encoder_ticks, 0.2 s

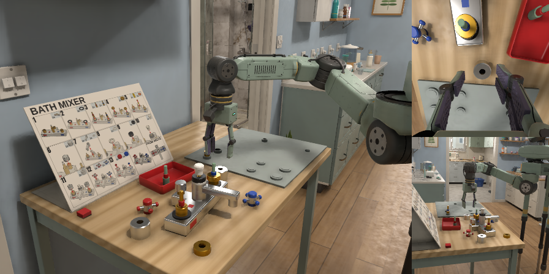R joints 62 106 -82 108 108 -92 146, 688 -44 107, 1 0 -100, 99 -15 1, 56. Torso joints 600. Base. Camera 366 866 495, 35 -87 -34, -93 -38 0
2752,3259,1118,3275,3275,999,3711,56,600,0,0,2048

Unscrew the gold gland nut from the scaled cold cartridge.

2701,3287,1139,3276,3312,985,3758,56,600,0,0,2048
